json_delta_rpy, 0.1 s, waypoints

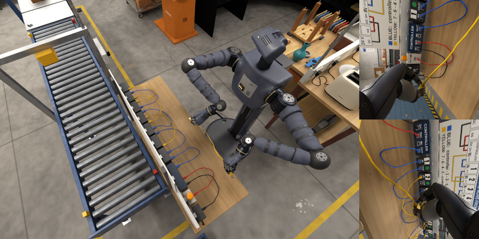R 484 -46 166, 25 -61 -75, 92 38 0, 3, tips 15 35 124, 15 61 126, 7 44 64, -10 42 57, -21 41 52. L 487 356 166, 24 61 -76, -93 36 0, 1, tips 15 -35 124, 16 -58 126, 7 -44 64, -10 -43 57, -22 -41 52. Base. Camera 850 426 1227, -24 -43 -87, -86 51 -2

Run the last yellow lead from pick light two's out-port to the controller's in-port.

{"right": {"position": {"x": 63.2, "y": -10.2, "z": 22.6}, "rotation": {"roll": 0.8, "pitch": 0.3, "yaw": 20.8}, "grip": 0.00, "thumb": {"thumb_x": 2.0, "thumb_y": 15.5, "thumb_z": -5.1}, "index": {"index_x": 3.2, "index_y": -15.9, "index_z": -4.9}, "middle": {"middle_x": -0.2, "middle_y": 1.0, "middle_z": -0.5}, "ring": {"ring_x": 0.1, "ring_y": 1.4, "ring_z": -1.0}, "little": {"little_x": 0.0, "little_y": 1.0, "little_z": 0.0}}, "left": {"position": {"x": 61.5, "y": -75.0, "z": 23.2}, "rotation": {"roll": -0.8, "pitch": -0.3, "yaw": -21.0}, "grip": 0.00, "thumb": {"thumb_x": 2.0, "thumb_y": -10.9, "thumb_z": -4.0}, "index": {"index_x": 2.0, "index_y": 11.0, "index_z": -4.0}, "middle": {"middle_x": 0.0, "middle_y": -1.1, "middle_z": -1.6}, "ring": {"ring_x": -0.1, "ring_y": -0.2, "ring_z": -0.1}, "little": {"little_x": 0.0, "little_y": -1.0, "little_z": -1.0}}, "base": {"forward": 0.1, "left": 0.0, "turn_left": 0.0}}
